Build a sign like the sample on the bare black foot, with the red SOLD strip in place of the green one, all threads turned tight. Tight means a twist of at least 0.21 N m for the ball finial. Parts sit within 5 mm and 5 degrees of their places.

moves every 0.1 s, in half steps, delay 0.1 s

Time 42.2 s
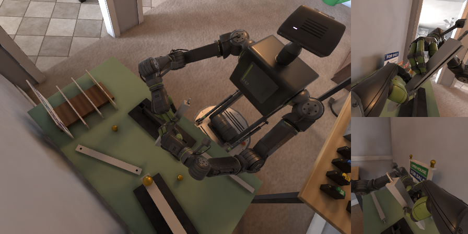C564 R516670328558576472491473404018t516529624i524562625m507563625r490540563l479539556e519685418 L511685323494556583594532486018t515471624i524438625m507438625r490457556l478458551e604699293

Rr500500497l500500498 Lt500503500i499497500m500497500
Lt500504500i499495500m501495500
Rt503528489i497485495r500501497l500500498 Lt500513500i500486500m500485500r500502504l500502504
Lt500513500m500488500r500501503l500501503
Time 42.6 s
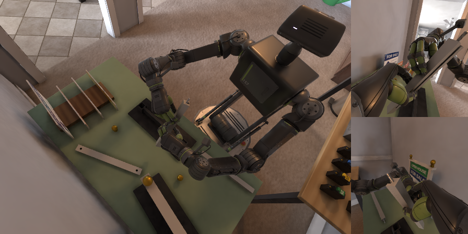C564 R516670328558576473491473404018t515529624i524562625m506562625r491540559l479540554e519685419 L511684323494556583594532486027t515476624i523433625m507433625r490457556l478458551e604699293

Lt500508500i501492500m499492500r500502507l501502506
Rr499501498l500501499 Lt500501500r500501504
Lr500500504l500500503
Lt500498500r500500502l500500502
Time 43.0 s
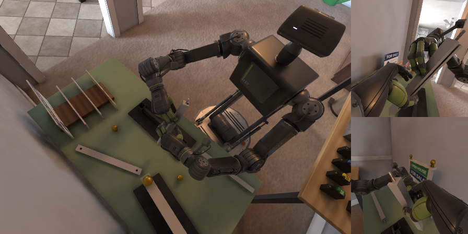C564 R516670328559576473491473404018t516529624i523562626m506562626r490541557l479541552e519685419 L511684323494556583594532486047t515485624i524423626m506423625r490459563l479461557e604699293

Rr500502499l500501499 L502502501r500500502
L502500501
L503498499r500501501l501500501
L502496497r500501501
